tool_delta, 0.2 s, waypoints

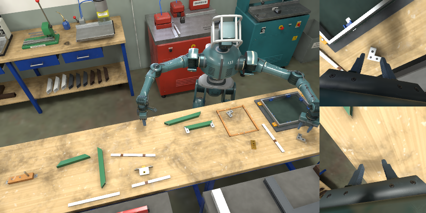R -174 1275 1048, 0 100 -1, -5 -1 -100, 52. L 887 1266 925, 2 100 -1, 85 -2 -53, 45. Base. Camera 2250, -4 73 68, 100 5 0

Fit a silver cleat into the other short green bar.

R500500500 L500500500500500500500 B500500500
